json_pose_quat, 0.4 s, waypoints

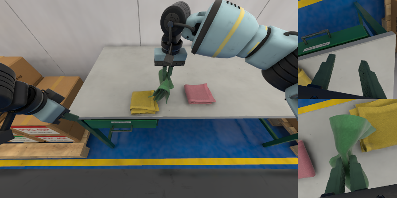R 553 -77 971, 0 0 -100, -1 100 0, 9. L 380 285 945, 27 0 -96, 47 87 13, 41. Base. Head 0 52. Camera 200 0 1266, 62 0 -79, 0 -100 0
{"right": {"position": [0.553, -0.077, 0.971], "rotation": [0.000, 0.004, -1.000, 0.002], "gripper": 0.009}, "left": {"position": [0.380, 0.285, 0.945], "rotation": [0.130, 0.248, 0.959, 0.034], "gripper": 0.041}, "base": [0.000, 0.000, 0.000], "head": [0.000, 0.908]}

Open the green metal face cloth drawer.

{"right": {"position": [0.554, -0.076, 0.971], "rotation": [0.001, 0.004, -1.000, 0.001], "gripper": 0.005}, "left": {"position": [0.382, 0.286, 0.945], "rotation": [0.129, 0.248, 0.959, 0.034]}, "base": [-0.057, -0.033, 0.001]}
